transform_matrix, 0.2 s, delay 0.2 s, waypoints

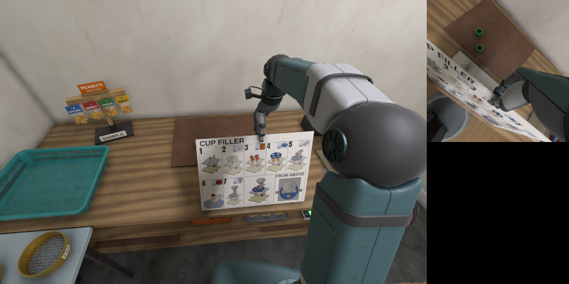R 507 105 266, -59 -15 -80, 77 19 -60, 0, tips 15 41 124, 21 52 125, 5 53 125. Base. Camera 19 187 729, 68 12 -72, 18 -98 0
matrix: -0.244 0.772 -0.587 0.507 0.970 0.195 -0.148 0.105 0.000 -0.605 -0.796 0.266; gripper: 0.000; thumb: 0.015 0.041 0.124; index: 0.021 0.052 0.125; middle: 0.005 0.053 0.125
base: 0.000 0.000 0.000

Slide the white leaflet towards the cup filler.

matrix: -0.244 0.771 -0.588 0.525 0.970 0.194 -0.147 0.109 0.001 -0.606 -0.795 0.258; thumb: 0.019 0.074 0.106; index: 0.019 0.030 0.114; middle: 0.005 0.044 0.120
base: 0.000 0.000 0.001
